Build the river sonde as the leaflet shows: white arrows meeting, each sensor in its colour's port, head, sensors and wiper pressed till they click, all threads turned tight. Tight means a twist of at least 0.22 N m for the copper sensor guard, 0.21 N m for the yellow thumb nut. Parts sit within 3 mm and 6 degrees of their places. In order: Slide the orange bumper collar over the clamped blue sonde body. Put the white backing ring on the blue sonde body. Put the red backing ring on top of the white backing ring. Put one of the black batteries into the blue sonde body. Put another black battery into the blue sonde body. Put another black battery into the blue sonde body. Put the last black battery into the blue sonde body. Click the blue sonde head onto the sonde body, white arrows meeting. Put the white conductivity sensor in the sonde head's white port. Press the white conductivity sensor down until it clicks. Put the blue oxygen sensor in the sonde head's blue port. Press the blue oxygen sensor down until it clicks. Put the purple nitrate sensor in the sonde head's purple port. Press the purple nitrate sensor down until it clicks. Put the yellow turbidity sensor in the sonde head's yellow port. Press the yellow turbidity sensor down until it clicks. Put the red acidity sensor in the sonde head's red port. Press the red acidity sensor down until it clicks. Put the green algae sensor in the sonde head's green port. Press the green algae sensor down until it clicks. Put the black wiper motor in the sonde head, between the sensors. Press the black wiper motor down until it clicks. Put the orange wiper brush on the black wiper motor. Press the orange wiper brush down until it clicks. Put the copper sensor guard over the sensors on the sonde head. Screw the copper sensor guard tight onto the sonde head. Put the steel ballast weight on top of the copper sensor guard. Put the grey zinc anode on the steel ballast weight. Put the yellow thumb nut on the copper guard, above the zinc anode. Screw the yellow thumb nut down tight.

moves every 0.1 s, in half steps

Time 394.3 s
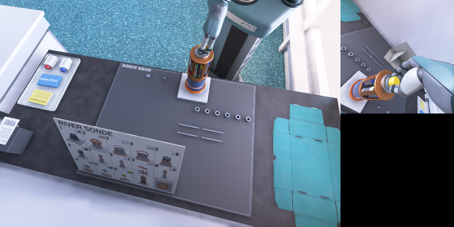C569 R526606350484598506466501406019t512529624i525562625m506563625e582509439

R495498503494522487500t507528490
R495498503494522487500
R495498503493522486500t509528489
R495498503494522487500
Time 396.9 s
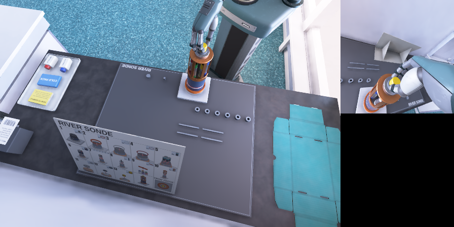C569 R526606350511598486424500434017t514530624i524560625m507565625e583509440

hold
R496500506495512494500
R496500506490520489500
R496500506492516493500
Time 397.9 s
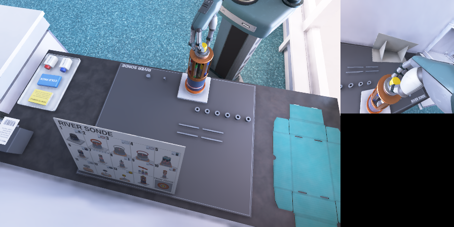C569 R526606350514597480419500442020t513528624i524561625m507566625e583509440

Rt501496500i500504500m500504500
Rt502490500i500512500m500510500
Rt502487500i500516500m500512500
Rt501492500m500507500
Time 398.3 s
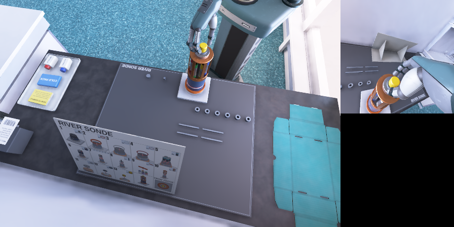C569 R525606350514597480418500442043t515518624i524574625m507576625e584509440

Rt500497500i500506500
Ri499500500
Ri500499500
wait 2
R502498499504492504500
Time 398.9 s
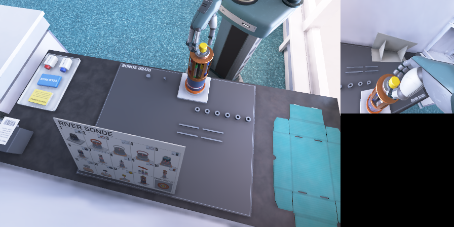C569 R525606350514597480419500442045t515517624i524577625m507577625e584509440

R501498497511482508500
R501500497514478511500
R503500496513474513500
R504500498513472513500
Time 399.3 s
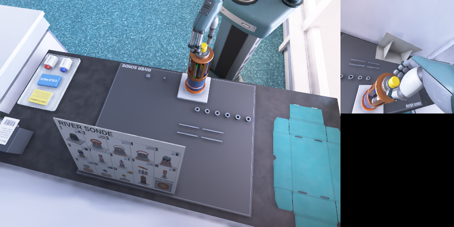C569 R525606350508599492431500428045t515517624i524577625m507577625e583509439

R504500498513472513500
R503500496512472514500
R503498496510472515500
R504500498510472515500
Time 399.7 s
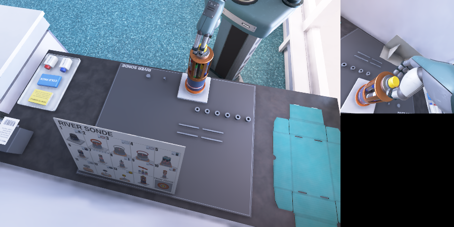C569 R525605350497600502448500415045t515517624i524577625m507577625e582509439

R504500500511472517500
R504500498509472518500
R505500497507472519500
R506502499507472519500
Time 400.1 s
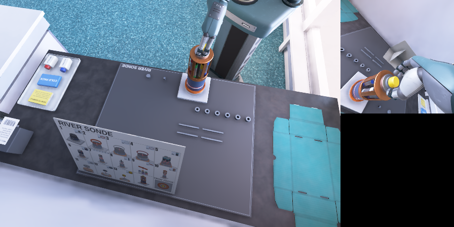C569 R526606350482598506467500405045t515517624i524577625m507577625e582509439

R504500500507474519500
R503500501504476518500
R504502500503480514500
R503502501502490508500
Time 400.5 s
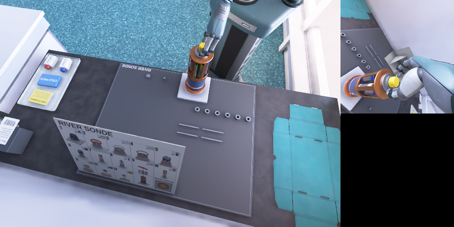C569 R526606350470595505483500401045t515517624i524577625m507577625e583509440

hold
R500500500500500500500
hold
Rt500505500i500496500m500495500
hold
Ri500496500
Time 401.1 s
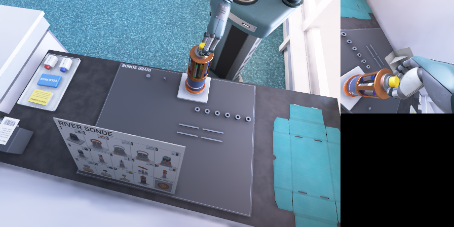C569 R526606350469595505484500401038t515521624i524573625m507573625e583509440

Rt500504500i500496500m500495500
Rt500504500i500496500
Rt500504500i500496500m500495500
Rt500504500i500496500m500495500
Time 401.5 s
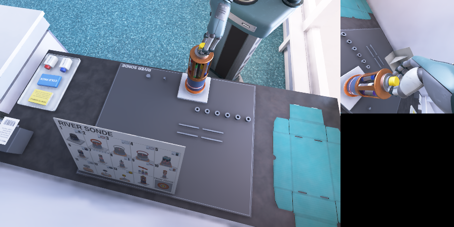C569 R526606350469595505484500401029t515525624i524569625m507568625e583509440

Rt500504500i500496500m500495500
Rt500504500i500496500m500498500
Rt500504500i500496500m500501500
Rt499500500i500496500
Rt500506499i499498500m499496499
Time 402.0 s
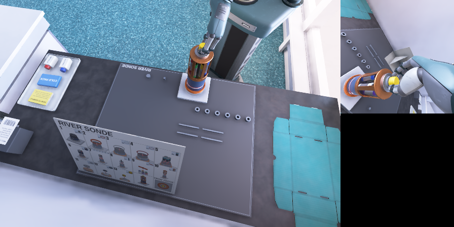C569 R526606350469595505484500401024t515528625i524565626m507567625e583509440

R500500500t501517495i498493498m499490497
Rt502519494i498492497
Rt502519494i499491497m500491497
Rt502520493i499490497m500490496
Rt502522493i499489497m500489496
R498498501499506494500t502522492i498488496
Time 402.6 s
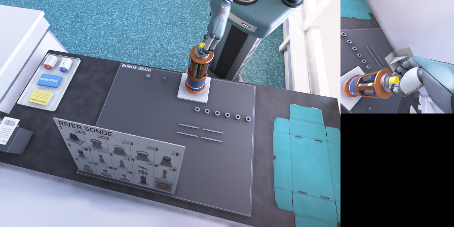C569 R526606350469595505484500401019t515530624i524564625m507565625e583509440

R497498499497514490500t502523492m499488495
R496498500496520487500
R496498500496522484500t504525491i498488496m499487495
R496498500496524484500t505528489i497486496m499486495
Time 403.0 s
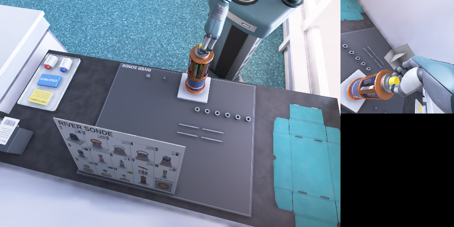C569 R526606350480598506471500404019t513530624i524564625m506564625e582509439

R494498501495524485500t506530488i497486495m500485494
R495498503493524486500
R495498503493524486500t508530488i498486495m500486494
R495498503493524486500
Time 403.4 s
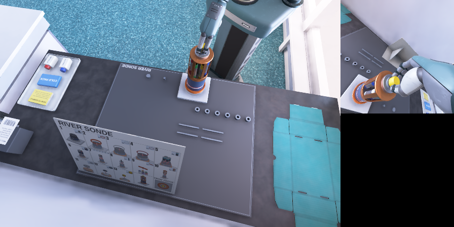C569 R526606350492600504454500411018t511530624i524563625m507564625e582509439

R495498503493524486500
R495498503491526487500t511530487
R496498504491524487500
R496498504492522488500t514530488
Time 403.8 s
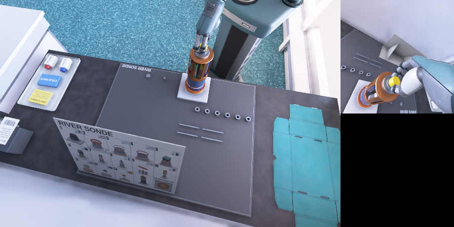C569 R526606350503600498440500420017t508531623i525562625m507565625e582509439

R495498503493518490500
R495498503496512496500t516529488m498484494
Rt517530487m498484493
hold
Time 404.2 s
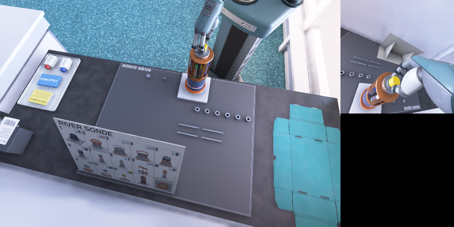C569 R526606350506600494433500425017t508531623i525562625m507565625e582509439

Rt519530487
R496498502499504498500
R496498502495512494500
R496498504490520489500t520530487i496487495
R494498505488524488500
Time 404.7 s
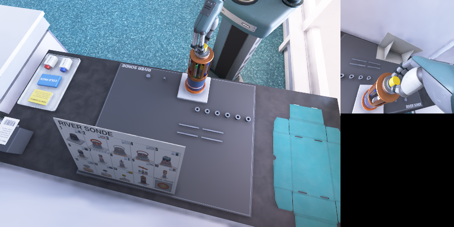C569 R526606350510599490428500430018t509531623i525562625m507566625e583509439

R494500505488524488500
hold
R496498504498506496500
R496498504
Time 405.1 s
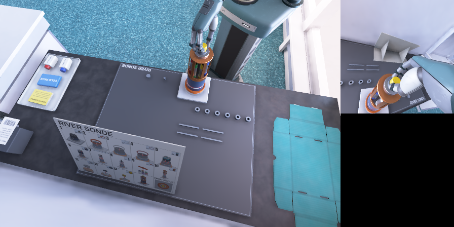C569 R526606350513598484422500438017t517531624i523561625m507566625e583509440

hold
Rt508523492i499491497m498487495
Rt503508498i500497499m499495499
Rt500499500i500501500m500501500
Rt501497500i499503500m501503500
Rt501496500i499505500m501505500
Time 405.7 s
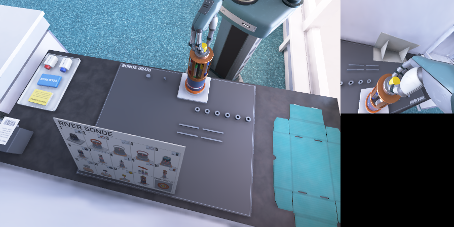C569 R526606350513598483421500438023t516528624i523564625m507568625e583509440

Rt500487500i500514500m500513500
Ri500516500m500509500
Rt499492500i501511500m499504500
Ri500502500
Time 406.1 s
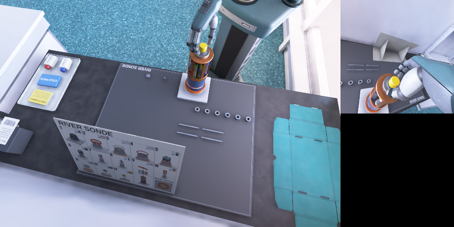C569 R525605350513598483421500439046t516517624i523579625m507577625e583509440

hold
Ri500498500
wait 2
R498482496502496504500t499488500i500512500m500512500
R496460491505490506500m500513500
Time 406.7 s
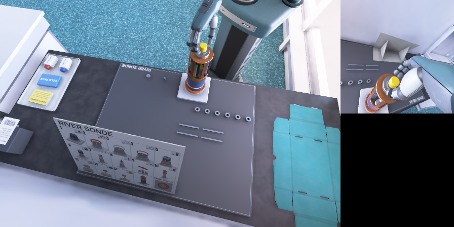C569 R525604350513598484422500438048t515515624i524579625m506578625e584509441

R494446487508484507500t500489500
R492442484512480510500i500504500
R490442480512476512500
R492446479512476512500
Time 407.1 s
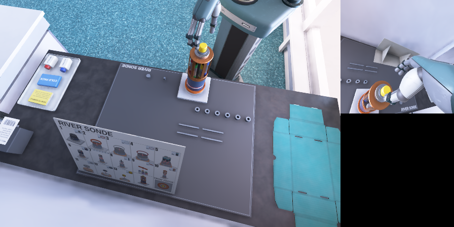C569 R523592347507600493432500427070t515504624i524589625m506589625e584509442

R493454481510476511500
R494466483508480512500
R495482489505488506500
hold
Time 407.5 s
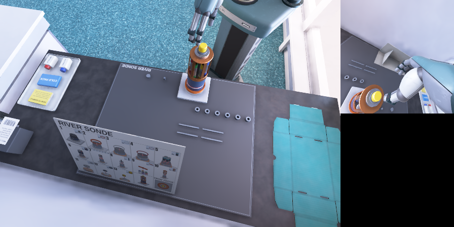C569 R521584344500600500443501418070t515504624i524589625m506589625e583509440

hold
hold
hold
hold
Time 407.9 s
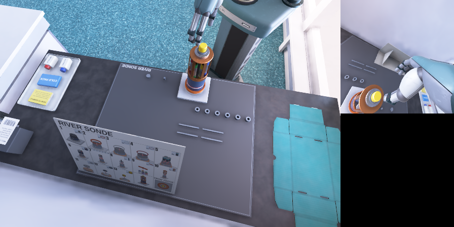C569 R521584344501600500443501418070t515504624i524589625m506589625e583509440

hold
hold
hold
hold
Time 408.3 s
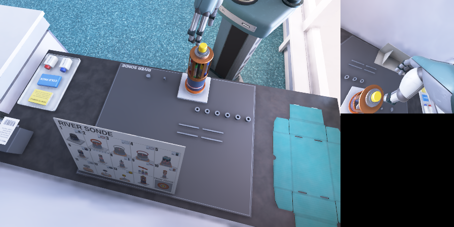C569 R521584344501600500443501418070t515504624i524589625m506589625e583509440

done
